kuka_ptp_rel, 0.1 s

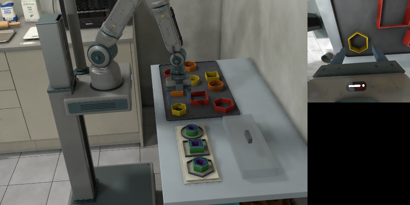R joints 17 28 1 136 -4 16 77, 391 -97 68, 0 -1 -100, 100 1 0, 80. Torso joints 550. Base. Camera 254 -1524 949, 1 85 -52, 100 -5 -6

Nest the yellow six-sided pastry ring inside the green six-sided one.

; hold
